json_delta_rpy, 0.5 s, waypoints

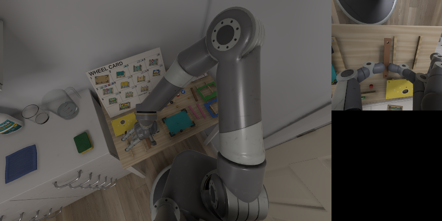R 211 377 41, -9 10 -99, -69 71 14, 7, tips 0 -17 158, 30 113 166, 0 13 160, -30 115 165. Base. Head 20 62. Camera 0 180 860, 44 16 -88, 35 -94 0

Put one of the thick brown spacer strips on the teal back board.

{"arm": {"position": {"x": 84.0, "y": -62.1, "z": 33.5}, "rotation": {"roll": 0.0, "pitch": 0.2, "yaw": 1.5}, "grip": 0.00, "thumb": {"thumb_x": 0.0, "thumb_y": 2.0, "thumb_z": -1.0}, "index": {"index_x": 0.0, "index_y": -0.2, "index_z": 0.0}, "middle": {"middle_x": 0.0, "middle_y": -2.2, "middle_z": -1.8}, "ring": {"ring_x": 0.0, "ring_y": -1.6, "ring_z": 1.3}}, "base": {"forward": -0.1, "left": 0.0, "turn_left": 0.0}}
